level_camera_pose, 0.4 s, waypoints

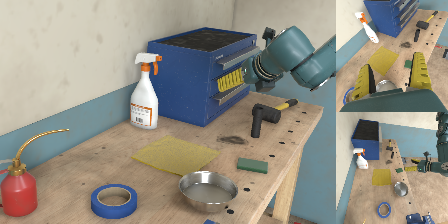R 207 286 944, -18 60 78, 97 -2 24, 92. Base. Camera 1386, 2 36 93, 100 -6 0
R552572486482560578597498524092 B500500500

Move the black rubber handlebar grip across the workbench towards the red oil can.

R573568517471568567589495544092
